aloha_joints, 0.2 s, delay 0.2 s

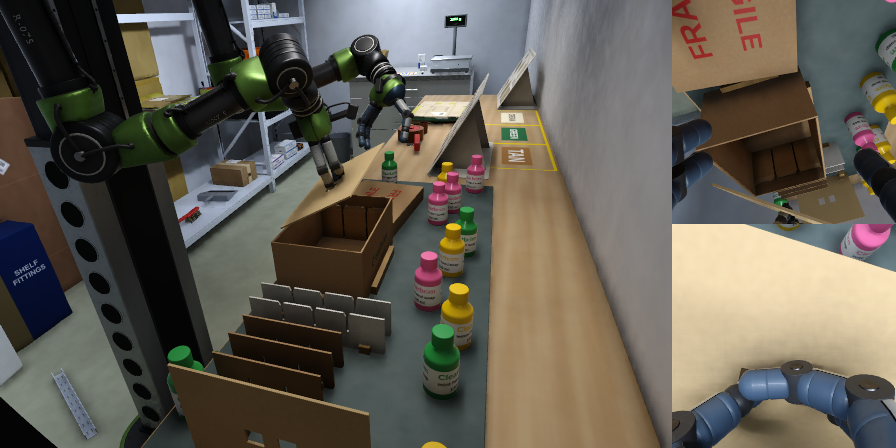R joints -24 1 113 35 -92 98, 467 5 213, 29 3 -96, 30 -95 6, 0, tips 0 -14 145, 12 -14 124, -12 15 146. L joints 24 1 108 54 -81 152, 504 232 230, 3 -54 -84, 93 -29 22, 91, tips 0 55 146, 12 -54 146, -12 -54 146. Torso joints 812. Base. Camera 734 -698 496, -33 83 -45, 94 33 -7
[0.411, 0.016, 1.877, 0.947, -1.412, 2.656, 0.72, 0.000, 0.055, 0.146, 0.012, -0.054, 0.146, -0.012, -0.054, 0.146, -0.416, 0.013, 1.967, 0.606, -1.612, 1.711, 0.00, 0.000, -0.014, 0.145, 0.012, -0.014, 0.124, -0.012, 0.015, 0.146, 0.812, 0.000, 0.000, 0.000]

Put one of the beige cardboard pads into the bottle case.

[0.412, 0.014, 1.879, 0.948, -1.413, 2.656, 0.72, 0.000, 0.055, 0.146, 0.012, -0.054, 0.146, -0.012, -0.054, 0.146, -0.464, 0.137, 1.770, 0.553, -1.736, 1.800, 0.00, 0.000, -0.009, 0.143, 0.012, -0.015, 0.123, -0.012, 0.009, 0.145, 0.812, 0.000, 0.000, 0.000]
